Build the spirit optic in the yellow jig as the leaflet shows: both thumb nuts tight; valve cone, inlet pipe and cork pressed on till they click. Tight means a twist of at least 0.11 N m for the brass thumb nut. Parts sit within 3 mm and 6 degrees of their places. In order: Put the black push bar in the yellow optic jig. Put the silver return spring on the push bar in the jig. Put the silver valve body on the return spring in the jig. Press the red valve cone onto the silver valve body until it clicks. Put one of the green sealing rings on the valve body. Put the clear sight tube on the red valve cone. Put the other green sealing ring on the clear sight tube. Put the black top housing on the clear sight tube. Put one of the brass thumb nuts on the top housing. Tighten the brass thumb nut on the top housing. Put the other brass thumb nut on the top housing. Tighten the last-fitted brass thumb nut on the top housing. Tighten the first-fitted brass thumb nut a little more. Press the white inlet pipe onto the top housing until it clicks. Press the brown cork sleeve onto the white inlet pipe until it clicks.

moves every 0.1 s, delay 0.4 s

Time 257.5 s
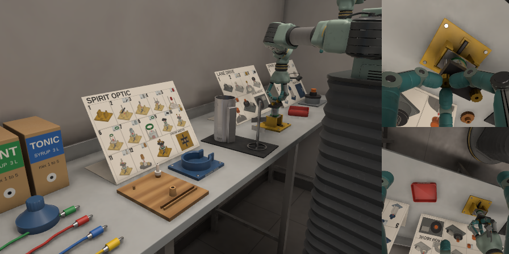C518 R684518612500600500421500439142t500418647i571541647m429541647e746446579 L609578598500600500536500407012t500514632i512494633m488494633e584500535

Lt500503500i502499500m498499500
Lt500504500i503498500m496498500
Lt500505500i504497500m495497500
Lt500503500i504498500
Li503498500
L500498498500498500500
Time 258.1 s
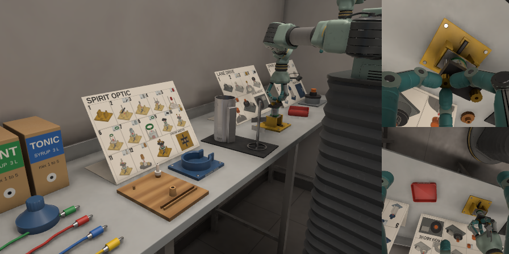C518 R684518612500600500421500439142t500418647i571541647m429541647e746446579 L609578598500600500536500407015t500517632i513493632m486493632e584500535

L500498498500486500500
L500498498500471500500
L500499498500453500500
L500499498500441500500
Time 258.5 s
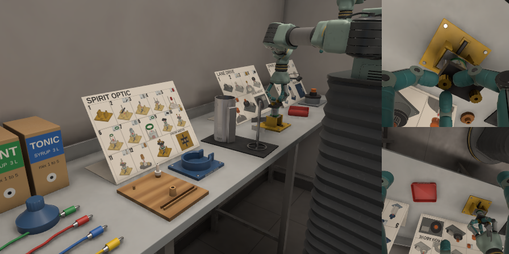C518 R684518612500600500421500439142t500418647i571541647m429541647e746447579 L609578598500600500537500407023t500520632i517491632m483491632e584500535

L500499497500434500500e501509500
L500498497500431500500
L499498498501431500500
L499499498501430500500
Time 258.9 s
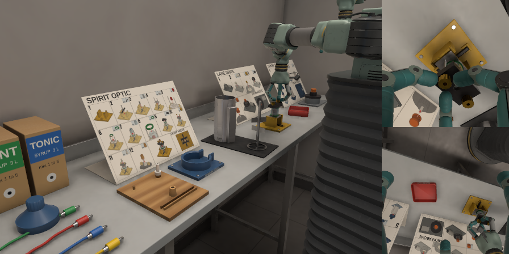C518 R684518612500600500421500439142t500418647i571541647m429541647e746447579 L609578598500600499582500442024t500520632i517490632m483491632e584501535

L500499498501430500500
L500499498500430500500
L500498498500431500500
L500498498500431500500e502511500
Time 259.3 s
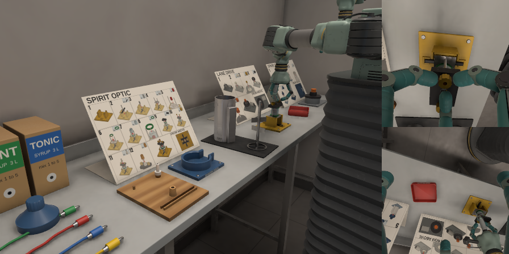C518 R684518612500600500421500439142t500418647i571541647m429541647e746447579 L609578598500600500599500512024t500520632i517490632m483491632e583503534

L500499497500431500500
L500499497500430500500
L500499498500430500500
L500499498501430500500
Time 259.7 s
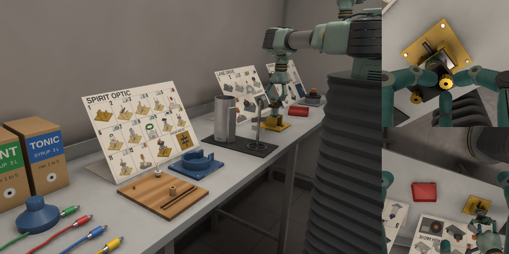C518 R684518612500600500421500439142t500418647i571541647m429541647e746447579 L609578598500600500548500588024t500520632i517490632m483491632e582505534

L500498498500430500500
L500498498500431500500
L500499498500431500500
L500499498500431500500
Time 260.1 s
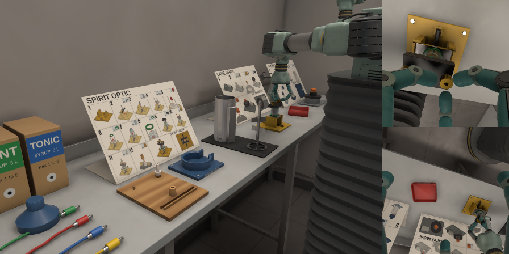C518 R684518612500600500421500439142t500418647i571541647m429541647e746446579 L609578598500600500466500594024t500520632i517490632m483491632e582508533

L500499498500430500500
L500498498500430500500e505514500
L500499498500430500500
L500499498500430500500
